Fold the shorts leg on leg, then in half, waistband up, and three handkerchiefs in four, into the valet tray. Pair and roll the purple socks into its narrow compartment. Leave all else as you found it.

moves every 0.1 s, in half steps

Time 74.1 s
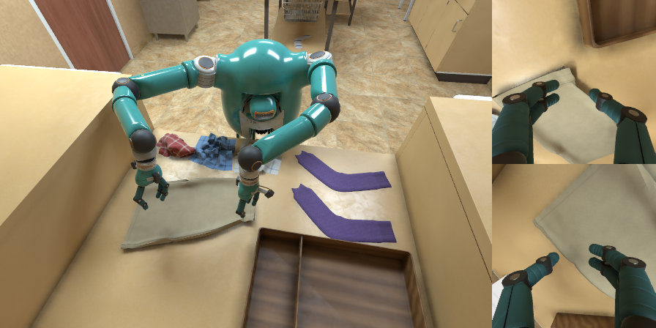C550 R416687369487596474556529578045t500468646i512530647m488531647e388632450 L495695364491599492451489413045t500532646i512470647m488470647e560631414

R581482561510530485500 L504494504501534498500
R582488560510530485500 L504496504501534498500
R583492558509532487500e510488489 L504498504501532498500
R586496555508532488500 L502500505501534498500
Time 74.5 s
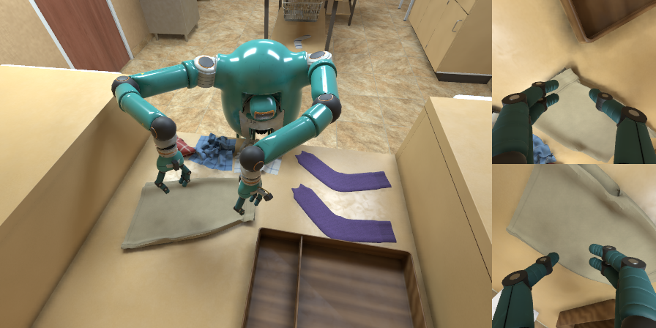C550 R433684382491598481575519563045t500468646i512530647m488531647e389630449 L496694365491599495431490428045t500532646i512469647m488469647e561632413

R588498552509532491500 L501500507499536497500
R587504549508534493500 L501504507498536499500
R589510545506534496500 L502504505500536500500
R592516544505534498500 L502506505500538500500
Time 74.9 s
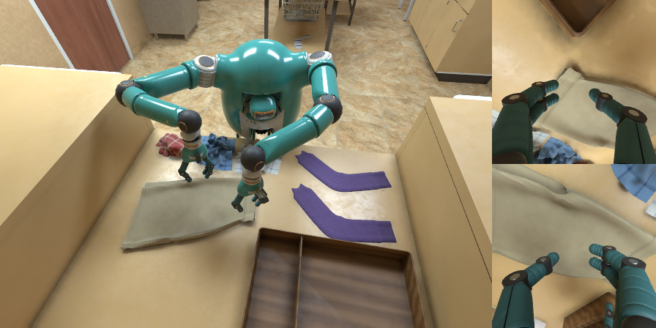C550 R453686392492599488589513544045t500468646i512530647m488531647e394630442 L496695367490599497414490449045t500532646i512469647m488469647e562632413

R593518543505534498500 L499510506498538499500
R590522539505532498500e555508449 L501512507498536499500
R590528535505532498500e561510450 L500514509499534497500
R589532532505532498500e565516452 L501516507499534497500
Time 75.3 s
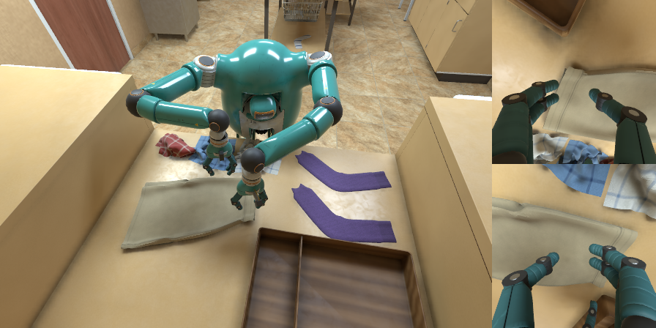C550 R473691400490599493597511521045t500468646i512530647m488531647e406633431 L496698368491600498404491474045t500532646i512469647m488469647e562634413

R588532529505530498500e567520456 L499514506500534500500
R585536527505530498500e568524458 L498518508500532500500
R585536523504528497500 L498518508500530500500
R579538520504526497500 L498518508498528499500
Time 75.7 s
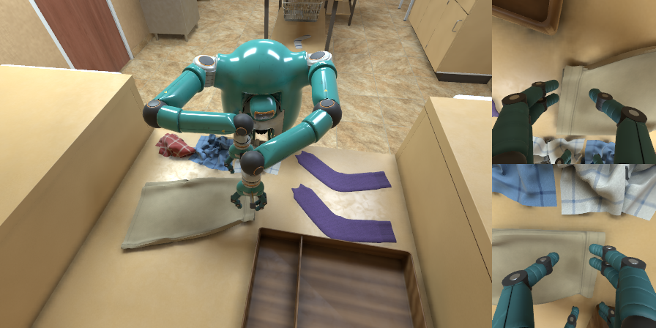C550 R491699406491600499600509501045t500468646i512530647m488531647e421637422 L496702370491600501400491498045t500532646i512469647m488469647e562636413

R571536518504524497500 L497514505498526499500
R544522511 L498510504500516500500
R514508503500504500500
L500500500500500500500
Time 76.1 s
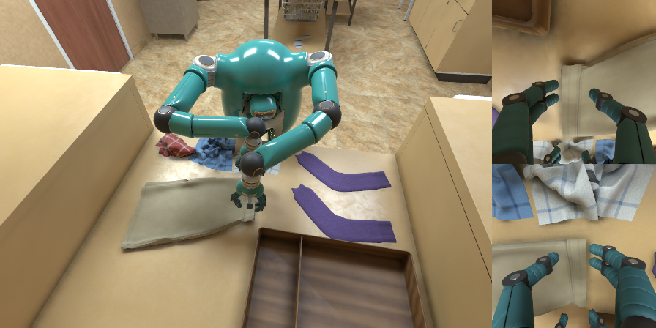C550 R499703408491600501599509492045t500468646i512530647m488531647e430641418 L496703371491600501401491507045t500532646i512469647m488469647e562638413

hold
R500502500 L503502499
R504514496 L505512498
R509530491 L508526497
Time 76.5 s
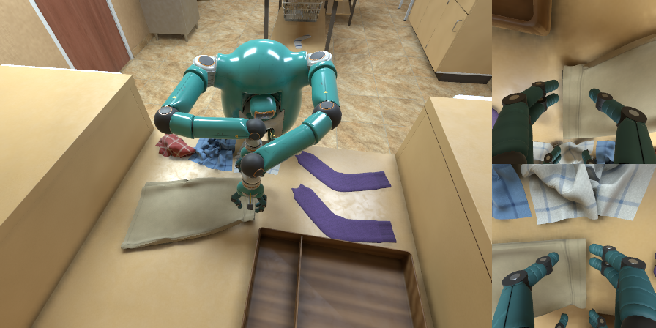C550 R499704408491600501599509492045t500468646i512530647m488531647e430642418 L496704370491600501401491507045t500532646i512469647m488469647e562638413

R509538491 L507536499
R507540495 L505538498
R504540497 L500540500
R500536500 L500538500
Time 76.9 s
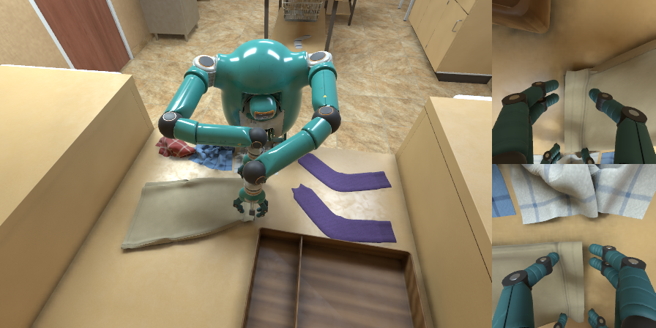C550 R500713406491600501599509492045t500468646i512530647m488531647e432647418 L497713370491600501401491507045t500532646i512469647m488469647e563643413

R500522500 L500522500
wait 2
Rt500499499
hold
R500504500 L500502500
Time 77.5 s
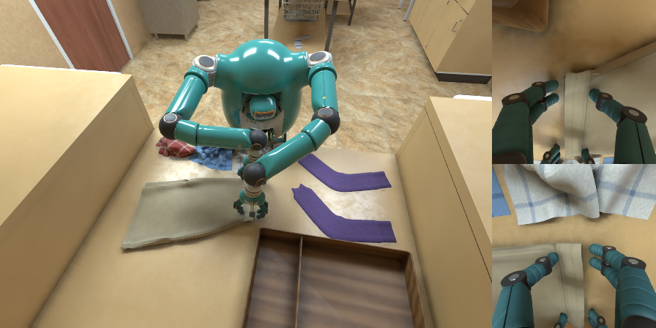C550 R500715406491600501599509492046t500468645i512530647m488531647e433648418 L497715370491600501401491507045t500532646i512469647m488469647e563644413

L500506500
R500506500 L500508500
L498508499
R497506501 L498506499
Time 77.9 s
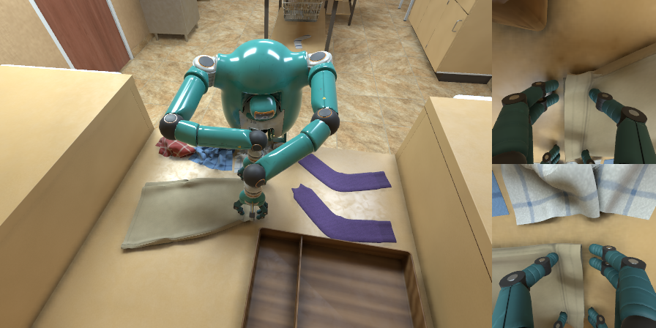C550 R501716406491600501599509492046t500468645i512530647m488531647e433649418 L497716370491600501401491507045t500532646i512469647m488469647e562645413

L500508500
R500504500501502498500
R500504500t500501501 Lt500501500
hold
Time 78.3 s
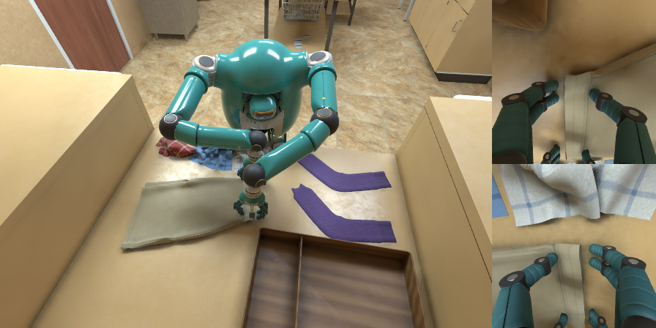C550 R500716407491600501599509492046t500467645i512530647m488531647e432649418 L497716370492600501401492507045t500532646i512469647m488469646e562645413

R498504499
Rt500501500 L500506500
R499506497
Ri500501500 Li500499500
Rt500502500
R498504499 Lm500499500
hold
Ri500501500
Rt500505499i500497500m500497500 L500504500t500495499i500503500m500503500
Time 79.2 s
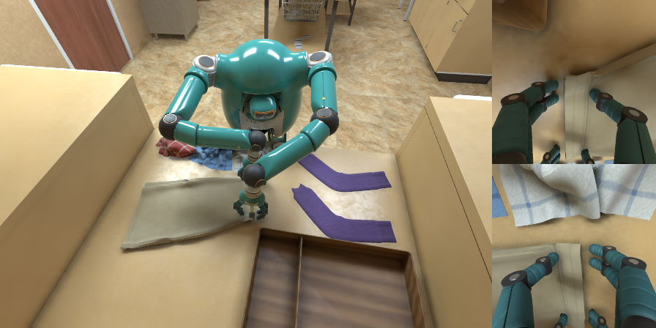C550 R500716407492600501599508492045t500468646i512530647m488531646e432649418 L497716370492600501401492507045t500532645i512469646m488469646e562645413

R498506499t500509498i500494499m500494499 Lt500489498i500508499m500508499
Rt500512497i500491498m500491498 L500506500t500484496i500512498m500512498
R498504499t500511497i500491498m500490498
Rt500511497i500491498m500491498 Lt500490498i500509499m500509499
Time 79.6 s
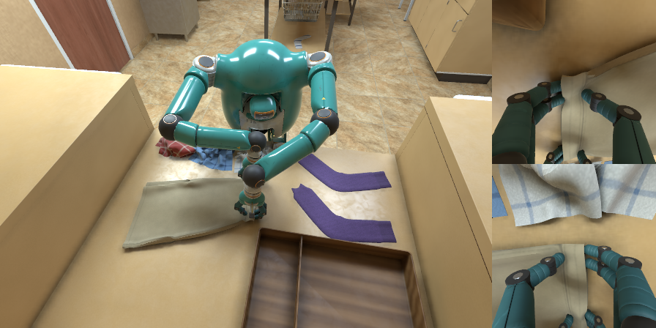C550 R500717406492600501599508491026t500479643i512521645m488522645e432650418 L497717370491600501401491507022t500519643i512479645m488479645e562645413

R503504499t500494503i500504502m500503502 L500504500t500496500i500504500m500504500
Rt500490503i500506502 Lt500499501i500501501
R500504500t500489503i500507502 L502506501t500500501i500500501m500501501
Rt500491502m500504501 Lt500501501i500500501m500500501
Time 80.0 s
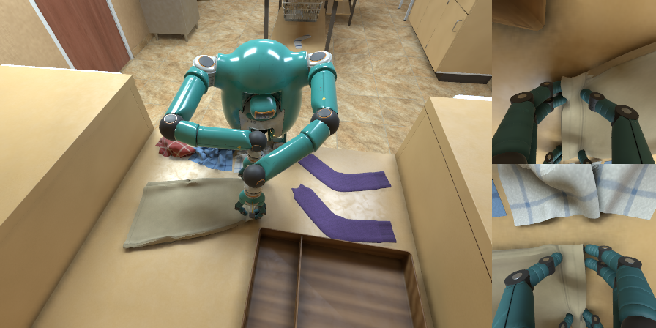C550 R501716406492600501599508492034t500473645i512524646m488524646e432650418 L497717370491600501401491507019t500518644i512482645m488482645e562645413

R498508499t500493502i500504501m500504501 L500508500t500502501i500499501
R498508499m500504501 Lm500499501
Rt500500501i500501501m500501501 L500508500
Rt500504499i500498500m500498500 Lt500503502i500498501m500498501
R498506499t500510497i500494499m500494499 Lt500505502i500496501m500496501
Rt500515495i500490497m500490497 L500506500t500506501i500494501m500494501
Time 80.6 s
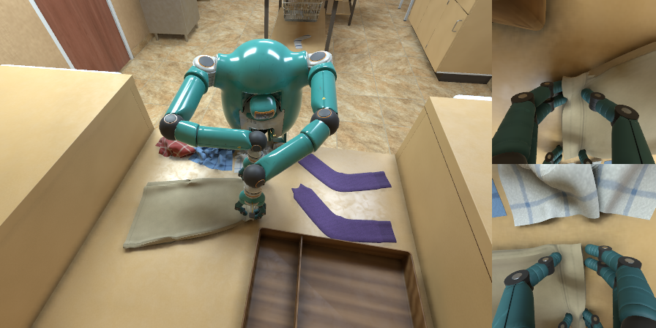C550 R501716406492600501599508492034t500472646i512524646m488524646e432650418 L497717370491600501401491507020t500519644i512482646m488482646e562645413

Rt500512497i500492498m500492498 Lt500506501i500494501
Rt500496502i500504501m500505501 Lt500506501i500494501m500494501
Rt500494503i500504502m500504502 Lt500502501i500498501m500498501
R500504500t500499501i500500501m500500501 Lt500497500i500502500m500502500
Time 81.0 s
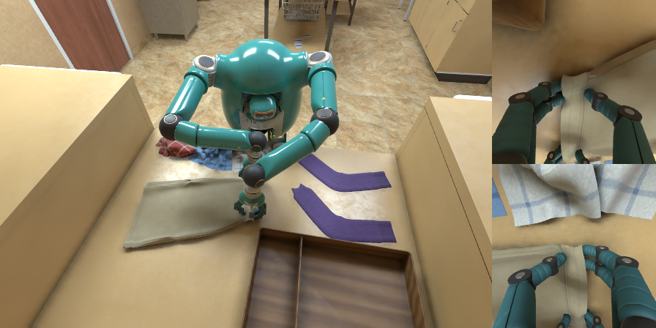C550 R500717406492600501599509492024t500479644i512521646m488521646e432650418 L497717370491600501401491507028t500524645i512479646m488479646e562645413

Rt500503500i500495500m500495500 Lt500492498i500505499m500505499
Ri500496499m500496499 Lt500488497i500508498m500508498
R498506499t500504499i500496499m500496499 Lt500488496i500509498m500509498
Rt500508498i500494498m500494498 Lt500487495i500510497m500510497
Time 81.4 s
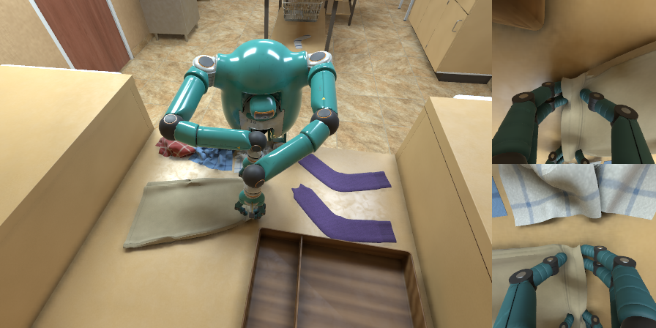C550 R500717406491600501599509492019t500481644i512517645m488517645e432650418 L497717370491600501401491507014t500516643i512485645m488484645e562645413

Rt500509497i500493498m500493498 Lt500487495i500510497m500510497
R500506500t500515494i500489496m500488496 L503506499
Rt500514495i500490497m500489497 Lt500492498i500506499m500506499
R502506501t500509497i500493498m500493498 L503508499t500494498i500504499m500504499
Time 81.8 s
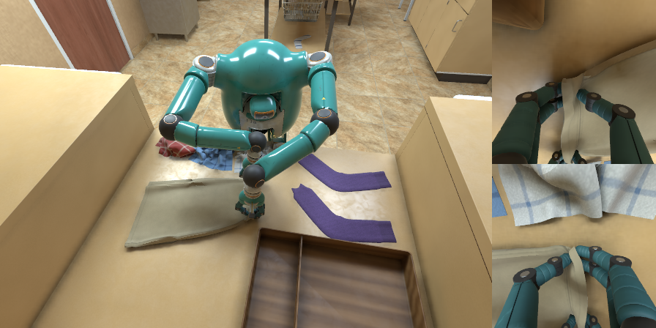C550 R500717406491600501599509491003t500489641i512510643m488510643e432650418 L497717370491600501401491507006t500512642i512489644m488488644e562645413

Rt500505500i500497500m500496500 Lt500495499i500503499m500503499
Rt500501501i500499501m500499501 Lt500497500i500502500m500502500
Rt500502500
R500508500t500502500m500498500 Lt500492497i500506498m500507498
Ri500497499m500497499 Lt500488495i500510496m500510496
R500506500t500508498i500494498m500493498 L503508499t500484493i500513495m500513495
Rt500511496i500491497m500491497 Lt500483493i500513495m500513495
Rt500516493i500488495m500487495 Lt500483492m500513495
Rt500517492i500487494m500486494 L503506499i500513494m500513495
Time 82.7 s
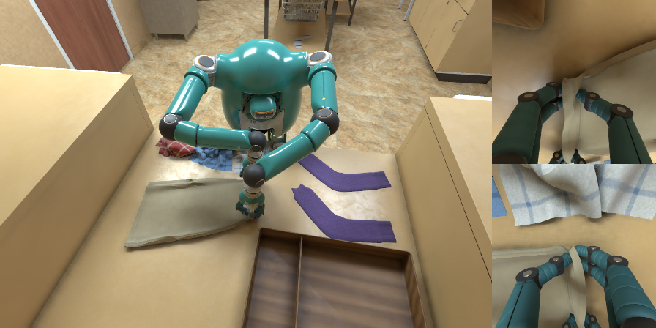C550 R500717406491600501599509491001t500491643i512508645m488509645e432650418 L497717370491600501401491507004t500511643i512490645m488489645e562645413

R500506500i500487494 Lt500483492
Rt500517492
Rm500486494 Lm500514494
R500504500i500487494
Li500514494
R500506500
Rm500485493
hold
L501508498
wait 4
R497490501501500498500 L498492499499500497500
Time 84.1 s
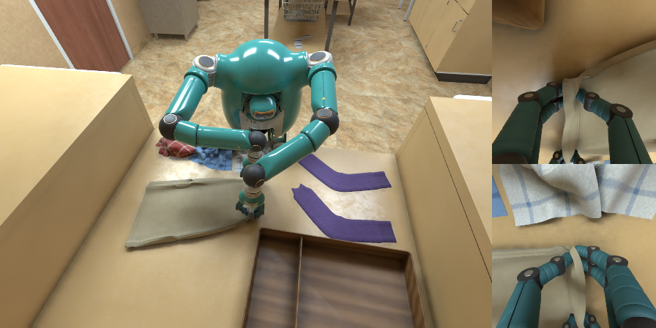C550 R500716406492600501599508491000t500491643i512508645m488509645e432650418 L497717370491600501401491507003t500511643i512490645m488490645e562645413

R493472501500498496500 L494474499500500496500
R488458501 L489458499501500494500
R488452501500500496500i500486494 L487452500499500493500
R489452504500500496500 L486450502498500495500
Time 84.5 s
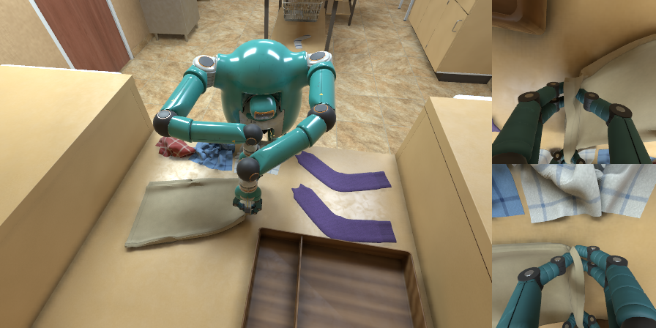C550 R498707406495600500600505492000t500492643i512508645m488509645e428646419 L495708370495600500400495508003t500510643i512490645m488490644e559641413

R490450502501500494500t500516491 L488450501500500496500
R488452501501500494500 L488450501500500496500
R488454501500500496500 L488452501500500496500
R490456502499500497500 L488456501500500496500
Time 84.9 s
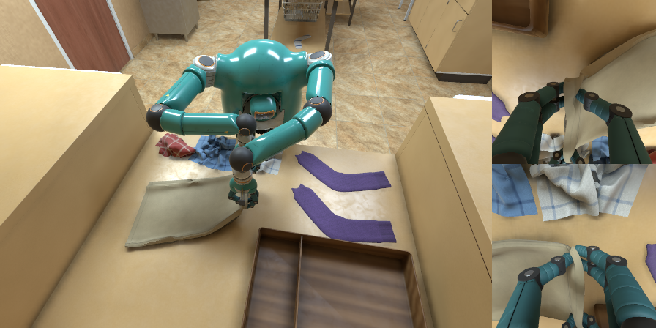C550 R496697407499600500600501492000t500492643i512507645m488509645e424641421 L492697371499600500400499508003t500510643i512490645m488490644e554635414

R492462503499500497500 L491462500500500496500
R496478500 L496478500
hold
R500500500
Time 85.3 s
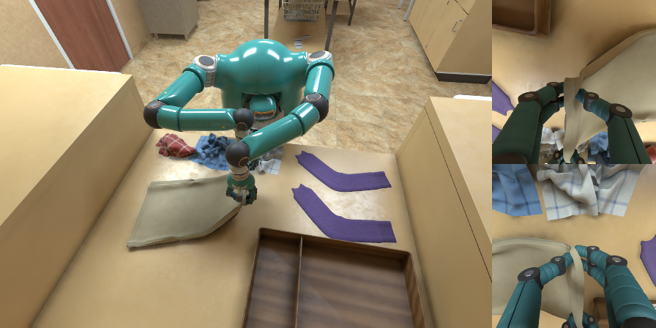C550 R495693407500600500600500492000t500492643i512507645m488509645e422638422 L491693371500600500400500508003t500510643i512490645m488490644e552632415

hold
L500500500
R499498502 L497498501
R492486503501496498500 L493484501500498500500
R485472503501494498500 L487470503500496500500
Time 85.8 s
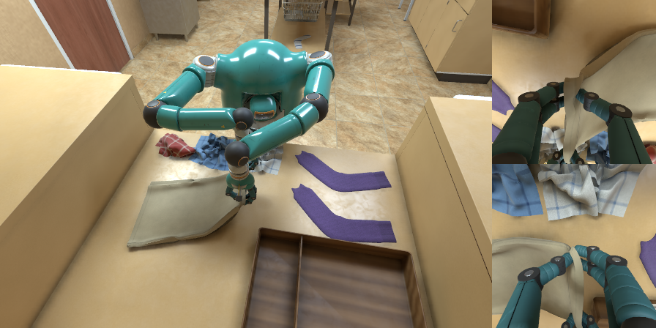C550 R494691407500600500600500493000t500492643i512507645m488509645e421637422 L491692371500600500400500507003t500510643i512490645m488490645e551632415

R481462506500494500500 L484462505498494499500
R480460508500494500500 L484462505498494499500
R480460508500494500500 L486458506500494500500
R479460505502494501500e483472512 L486458506500494500500
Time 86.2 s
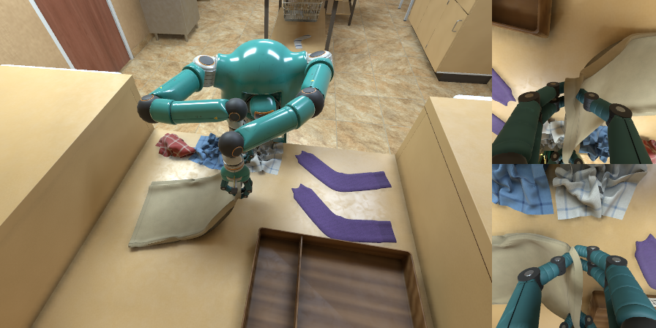C550 R490683408501600500600499498000t500492643i512507645m488509645e417633424 L487683372500600500400500503002t500510643i512490645m488490645e547627417

R479456505502494501500 L488456505500494500500
R479454505500494500500 L490454506500494500500
R479454505500494500500 L490452506500492500500
R479454505500492500500 L495454506500492500500
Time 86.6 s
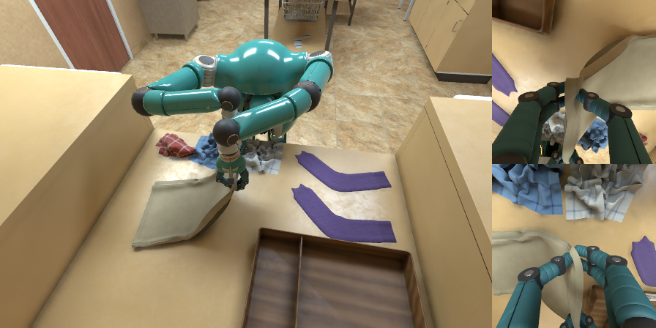C550 R485673409501600500600499502000t500492643i512507645m488509645e414627427 L485673373500600499400500498002t500510643i512490645m488490644e544622419

R480452503501490503500 L497452505500490500500
R480450503501488503500 L500450504499488502500
R480448503500484504500e494454517 L502446505500486504500
R479446505499482506500e494446521 L505444507499482506500
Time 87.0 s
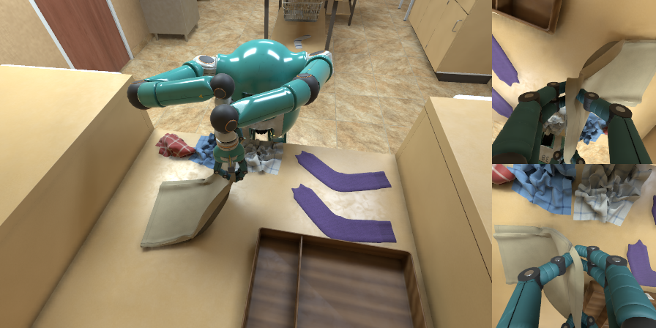C550 R481663410499600500599501512000t500492643i512507645m488508645e412621430 L485663374499600499401499490002t500510643i512490645m488491644e543617421

R480444503499482506500e494444524 L504444509499480506500
R480446503499480506500e497448523 L507444508499480506500
R481446502499480506500e496450525 L507446508499480506500
R481444502497480505500e503448526 L509442509499480506500t500483491
